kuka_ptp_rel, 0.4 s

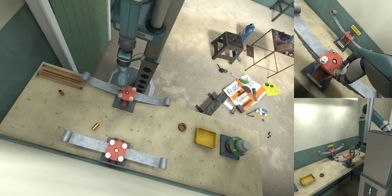R joints -95 43 138 -39 0, 9 397 145, 0 0 -100, -9 100 0, 12, tips 11 25 125, 15 62 125, 6 43 74. Torso joints 824. Base. Camera -61 741 866, -9 -41 -91, -95 -24 21

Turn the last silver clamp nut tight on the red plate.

PTP_REL {A1 0.09, A2 -0.26, A3 3.71, A4 -3.25, A5 -0.17}
GRIP(8.1)
SET_thumb({thumb_x 1.7, thumb_y 0.9, thumb_z -0.5})
SET_index({index_x 0.1, index_y 1.3, index_z 0.3})
